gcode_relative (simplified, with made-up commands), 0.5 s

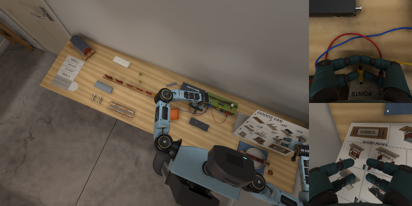R 411 -574 178, 34 -34 -88, 6 94 -34, 21, tips 19 -19 109, 19 19 109, -19 19 109, -19 -18 109. L 456 85 18, -2 0 -100, 7 100 0, 0, tips 19 4 111, 19 -7 111, -19 -11 108, -19 12 108. Base. Camera 46 277 1294, 23 9 -97, 39 -92 1

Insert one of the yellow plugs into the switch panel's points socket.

T1 G91 G1 X-0.5 Y0.0 Z0.2
T2 G91 G1 X12.0 Y0.1 Z-0.2
